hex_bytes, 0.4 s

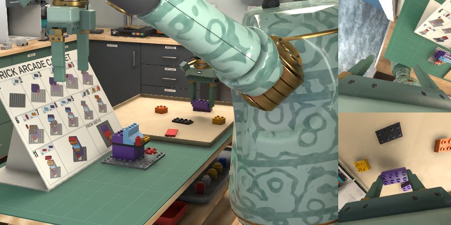R 118 444 1856, 1 100 0, -80 1 59, 62. L -183 193 1063, 0 100 0, 20 0 98, 110. Base. Camera 499, 0 25 97, 100 -1 0

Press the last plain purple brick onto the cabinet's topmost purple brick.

94B7AF7267FA8076ED85B800800800800800800000800800800
